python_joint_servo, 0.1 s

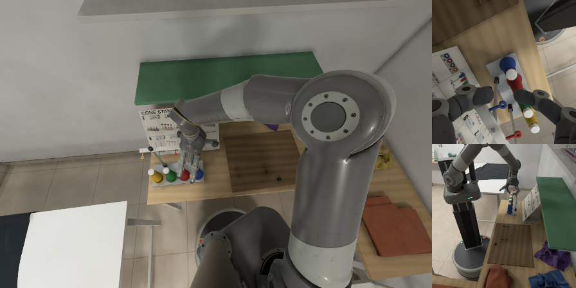R joints -56 40 44 108 -51 60 -116, 52 501 273, 0 -8 -100, -78 -62 5, 28, tips 0 -27 158, 30 125 157, 0 24 160, -30 125 157. Torso joints 929. Base. Head 59 64. Camera -28 209 977, 23 37 -90, 86 -52 0
arm.servo_j([-0.980, 0.706, 0.776, 1.881, -0.897, 1.053, -2.024])
arm.gripper.move(0.028)
arm.move_thumb(0.000, -0.027, 0.158)
arm.move_index(0.030, 0.125, 0.157)
arm.move_middle(0.000, 0.024, 0.160)
arm.move_ring(-0.030, 0.125, 0.157)
torso.move(0.929)
base.move(0.000, 0.000, 0.000)
head.move(1.028, 1.118)

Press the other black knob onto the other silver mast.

arm.servo_j([-0.885, 0.703, 0.750, 1.979, -0.929, 0.972, -2.086])
arm.move_thumb(0.000, -0.026, 0.158)
head.move(1.025, 1.118)
